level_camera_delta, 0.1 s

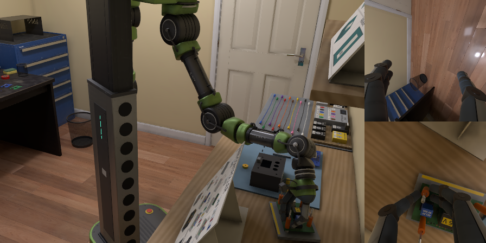R 368 714 849, -22 97 -11, -31 4 95, 16, tips 0 -17 145, 12 16 146, -12 16 146. L -416 853 2117, 18 74 65, -26 67 -69, 126, tips 0 75 145, 12 -74 147, -12 -74 147. Base. Camera 1620, 1 41 91, 100 -3 0

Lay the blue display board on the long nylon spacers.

R500492500500500500501t500501500i500500500m500500499 L500500500500500500500 B500500500
